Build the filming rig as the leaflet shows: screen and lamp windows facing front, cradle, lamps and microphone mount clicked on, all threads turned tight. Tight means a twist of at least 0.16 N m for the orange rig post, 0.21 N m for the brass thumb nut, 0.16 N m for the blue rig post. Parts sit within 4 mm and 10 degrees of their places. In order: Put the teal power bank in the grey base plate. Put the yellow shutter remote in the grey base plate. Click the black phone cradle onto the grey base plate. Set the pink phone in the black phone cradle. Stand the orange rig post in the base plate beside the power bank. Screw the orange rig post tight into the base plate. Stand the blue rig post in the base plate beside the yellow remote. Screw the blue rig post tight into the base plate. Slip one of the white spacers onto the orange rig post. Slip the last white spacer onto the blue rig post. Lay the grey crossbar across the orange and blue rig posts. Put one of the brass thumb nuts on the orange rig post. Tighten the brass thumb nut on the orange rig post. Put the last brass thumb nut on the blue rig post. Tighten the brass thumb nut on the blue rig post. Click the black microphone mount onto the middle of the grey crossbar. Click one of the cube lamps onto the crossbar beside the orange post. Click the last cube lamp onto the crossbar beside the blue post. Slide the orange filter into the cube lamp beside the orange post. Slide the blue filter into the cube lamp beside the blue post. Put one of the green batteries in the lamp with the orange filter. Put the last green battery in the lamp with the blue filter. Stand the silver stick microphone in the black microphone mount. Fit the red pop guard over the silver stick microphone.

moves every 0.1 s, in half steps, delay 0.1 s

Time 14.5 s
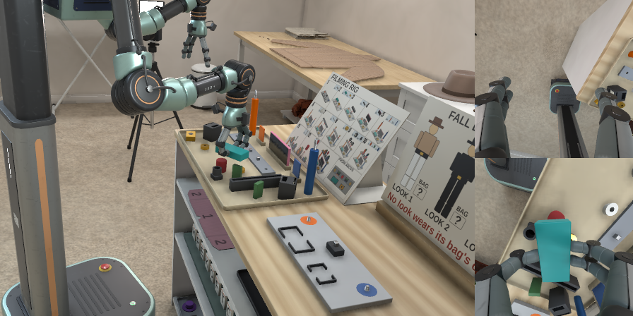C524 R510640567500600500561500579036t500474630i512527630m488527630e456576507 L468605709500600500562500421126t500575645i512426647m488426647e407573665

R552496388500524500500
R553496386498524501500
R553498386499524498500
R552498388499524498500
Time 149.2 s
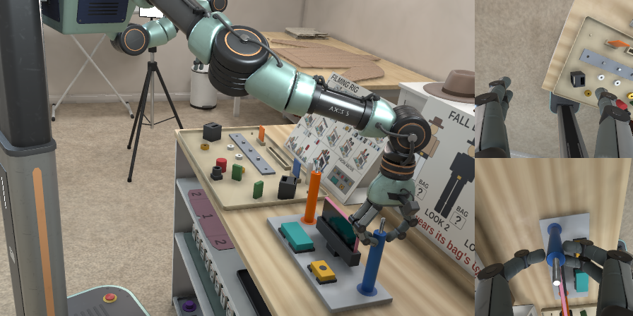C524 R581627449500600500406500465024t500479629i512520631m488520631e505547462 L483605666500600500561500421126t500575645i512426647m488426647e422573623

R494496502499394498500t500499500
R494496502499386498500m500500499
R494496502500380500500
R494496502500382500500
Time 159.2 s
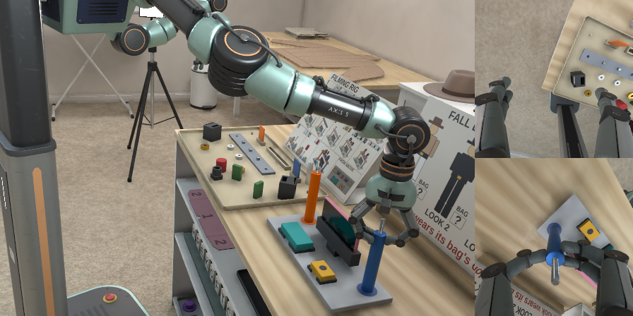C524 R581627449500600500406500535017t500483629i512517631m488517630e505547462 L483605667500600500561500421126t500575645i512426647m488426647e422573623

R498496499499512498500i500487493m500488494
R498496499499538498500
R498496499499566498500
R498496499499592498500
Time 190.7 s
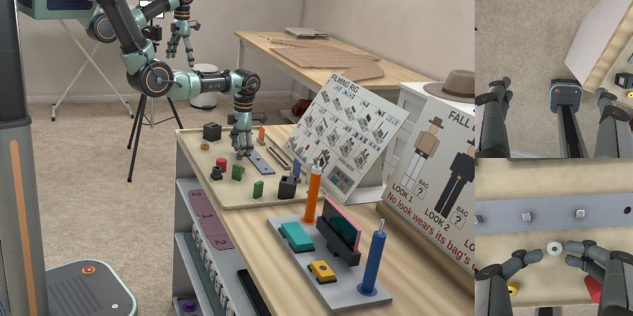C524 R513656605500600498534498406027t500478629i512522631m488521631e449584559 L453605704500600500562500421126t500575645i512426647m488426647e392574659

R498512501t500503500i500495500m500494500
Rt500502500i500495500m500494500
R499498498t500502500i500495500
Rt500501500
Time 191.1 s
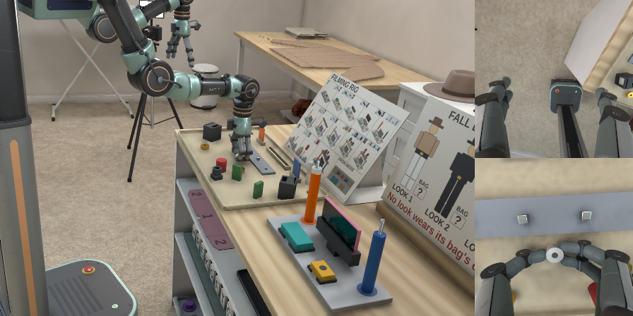C524 R513658605501600498534498406017t500481630i512516631m488515631e449584560 L453605704500600500562500421126t500575645i512426647m488426647e392574659

Rt500501499i500499499m500498499
Rt500503498i500498498m500497498
R498496499502500499500
R500480492t500505498i500496499m500495498
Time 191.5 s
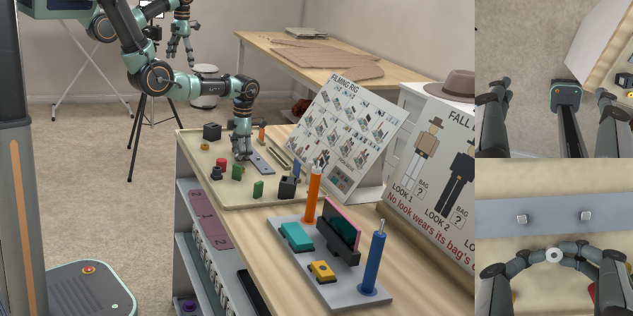C524 R513658605501600498534498406015t500482629i512515630m488514631e449584560 L453605704500600500562500421126t500575645i512426647m488426647e392574659

R502462479504498501500i500496499
R509458450
R515460419502496501500i500496498
R521458397500496500500t500505498i500495498
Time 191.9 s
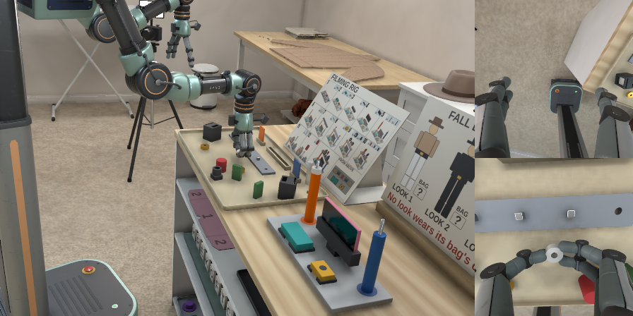C524 R515650595500600501536500407014t500483629i512514631m488513631e450585549 L453605704500600500562500421126t500575645i512426647m488426647e392574659

R525456387500496500500
R524456385500496500500m500494497
R527454387500496500500i500495497
R529454388498496501500
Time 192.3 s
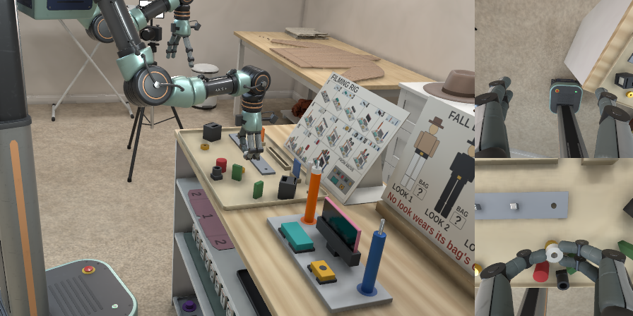C524 R520642573501600501539500408014t500483629i512514631m488513631e454581525 L453605703500600500562500421126t500575645i512426647m488426647e392574659

R533452387498496501500
R536454389501494502500
R539454392500494500500
R541454391500496500500
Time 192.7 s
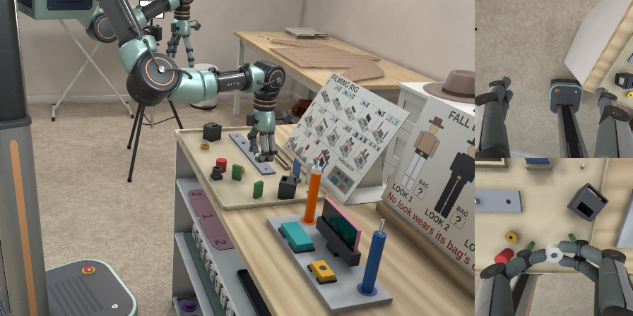C524 R528633549500600500542500409014t500483629i512514631m488513631e462566504 L453605703500600500562500421126t500575645i512426647m488426647e392573659

R542452391500496500500
R547452394498496501500
R548452397498496499500
R552450396499496498500
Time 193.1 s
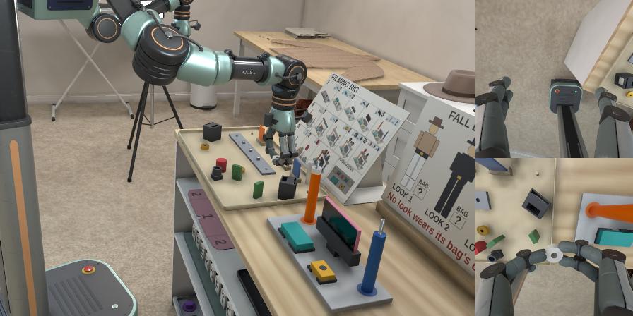C524 R539623526500600500545500411014t500483629i512514631m488513631e468549492 L453605703500600500562500421126t500575645i512426647m488426647e392573659

R551454401499496498500
R551456405498496499500
R550458410498496499500
R535468432498496501500
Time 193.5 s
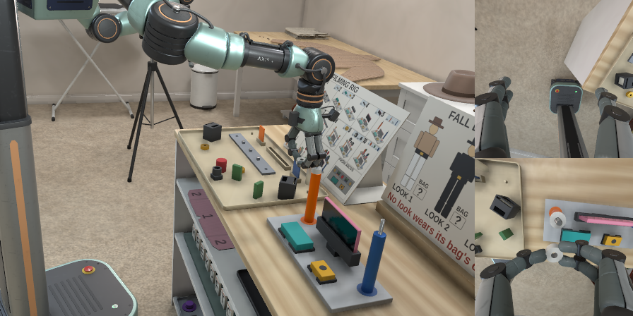C524 R552613502501600499548499412014t500483629i512514631m488513631e473541492 L453605703500600500562500421126t500575645i512426647m488426647e392573659

R521478455
R508488477
hold
hold
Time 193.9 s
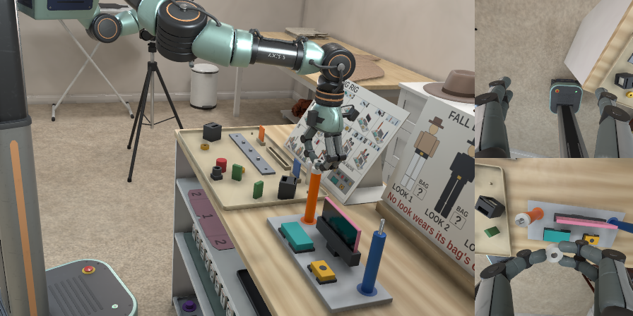C524 R555610496500600499549499413014t500483629i512514631m488513631e476541495 L453605703500600500562500421126t500575645i512426647m488426647e392574659

R494496502499500498500
hold
hold
hold
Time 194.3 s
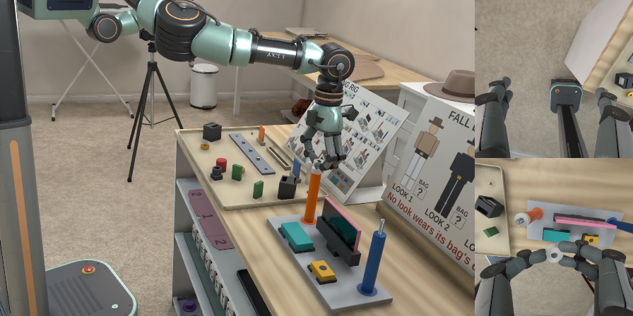C524 R555610496501600499549498413014t500483629i512514631m488513631e475541494 L453605703500600500562500421126t500575645i512426647m488426647e392574659

hold
hold
R495496504
hold
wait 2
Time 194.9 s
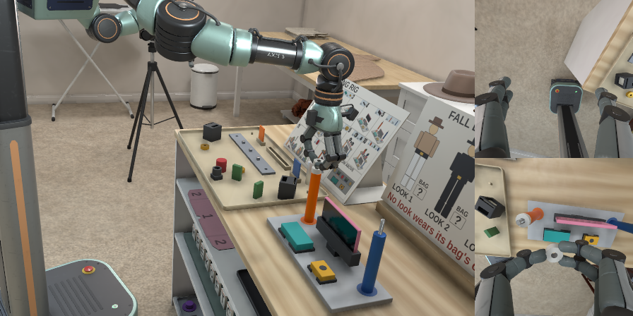C524 R555610496501600499549498413014t500483629i512514631m488513631e475541494 L453605703500600500562500421126t500575645i512426647m488426647e392574659

B499498500
B498489500
B496475500
R498500494 B494460500
B491450500
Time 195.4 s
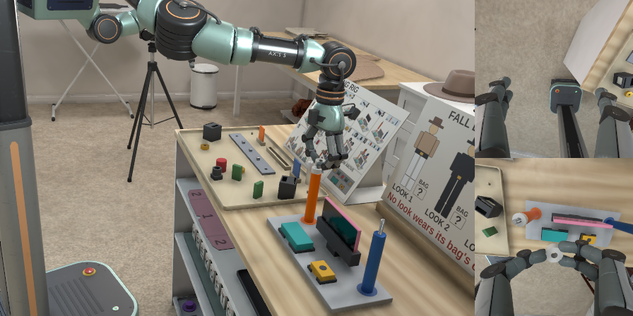C524 R557609492501600498549498413014t500483629i512514631m488513631e480541486 L455605699501600499562499421126t500575645i512426647m488426647e397574651

B490443500
B489439500
B490440500
B490443500
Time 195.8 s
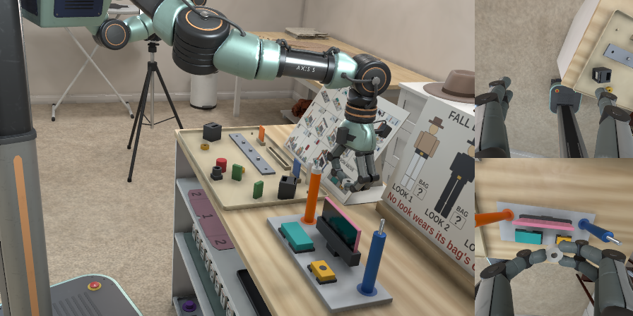C524 R571610467501600499549499413014t500483629i512514631m488513631e492541463 L469605674500600500562500421126t500575645i512426647m488426647e409574628

B492451500
B494462500
B496474500
B497487500
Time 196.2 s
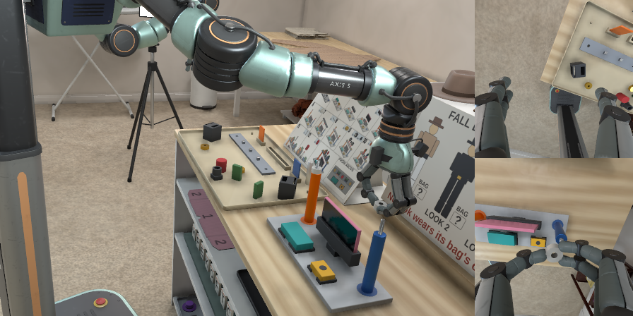C524 R581611449501600499549499413014t500483629i512514631m488513631e500541447 L479605656500600501562500421126t500575645i512426647m488426647e417574613

hold
hold
hold
hold
